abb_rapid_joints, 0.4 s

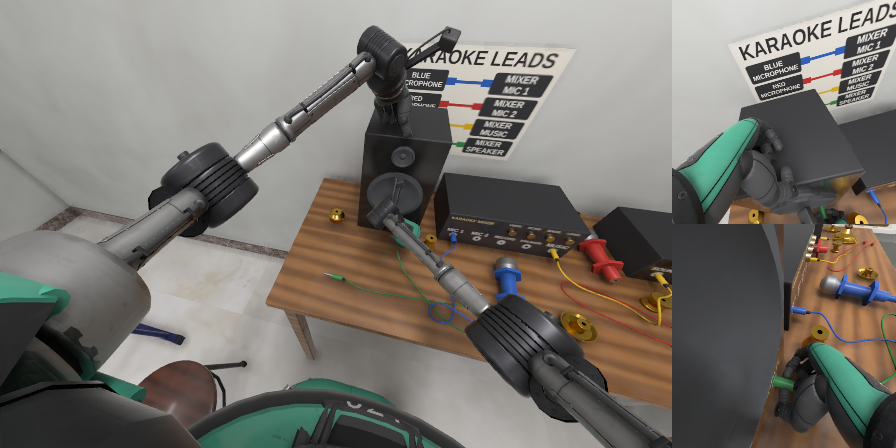R joints 47 -1 -53 53 -4 -85 150, 608 -62 28, 53 18 -83, -4 -97 -24, 6, tips 14 32 106, 18 60 109, 7 45 63, -10 43 56, -22 42 51. L joints 76 11 -52 69 41 -75 60, 660 -16 336, 6 -38 -92, -99 -15 0, 14, tips 18 -26 105, 17 -68 107, 7 -43 74, -10 -41 65, -22 -39 59. Torso joints 319. Base. Head 14 45. Camera 102 20 594, 65 17 -74, 24 -97 -1
T_ROB_R: MoveAbsJ [46.8,-1.3,-52.6,52.6,-3.8,-84.7,150.2], vmax, fine, tool0;
T_ROB_R: g_MoveTo 5.9;
T_ROB_R: Set_thumb [14.1,31.9,105.8];
T_ROB_R: Set_index [18.0,60.4,108.9];
T_ROB_R: Set_middle [6.6,45.2,62.6];
T_ROB_R: Set_ring [-10.1,42.6,55.9];
T_ROB_R: Set_little [-21.7,41.9,51.2];
T_ROB_L: MoveAbsJ [75.7,11.4,-51.9,69.0,41.0,-75.0,59.9], vmax, fine, tool0;
T_ROB_L: g_MoveTo 14.0;
T_ROB_L: Set_thumb [17.6,-26.5,105.4];
T_ROB_L: Set_index [17.2,-67.5,107.1];
T_ROB_L: Set_middle [6.5,-43.5,73.7];
T_ROB_L: Set_ring [-9.6,-40.6,65.5];
T_ROB_L: Set_little [-21.6,-39.1,59.4];
Set_torso [319.4];
Set_base [0.0,0.0,0.0];
Set_head [14.0,45.0];

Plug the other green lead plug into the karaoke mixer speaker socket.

T_ROB_R: MoveAbsJ [43.7,4.1,-53.3,67.5,-3.7,-90.8,145.6], vmax, fine, tool0;
T_ROB_R: g_MoveTo 19.2;
T_ROB_R: Set_thumb [16.1,23.0,106.0];
T_ROB_R: Set_index [16.8,70.2,107.5];
T_ROB_R: Set_middle [6.6,44.2,70.8];
T_ROB_R: Set_ring [-10.1,40.4,62.2];
T_ROB_R: Set_little [-22.0,40.2,55.3];
T_ROB_L: MoveAbsJ [76.4,11.0,-51.4,68.5,41.3,-75.7,59.5], vmax, fine, tool0;
T_ROB_L: g_MoveTo 18.2;
T_ROB_L: Set_thumb [16.9,-23.8,106.0];
T_ROB_L: Set_index [16.5,-69.6,107.7];
T_ROB_L: Set_middle [6.5,-43.5,73.6];
T_ROB_L: Set_ring [-9.6,-40.6,65.6];
T_ROB_L: Set_little [-21.5,-39.1,59.5];
Set_base [-0.3,0.0,0.0];
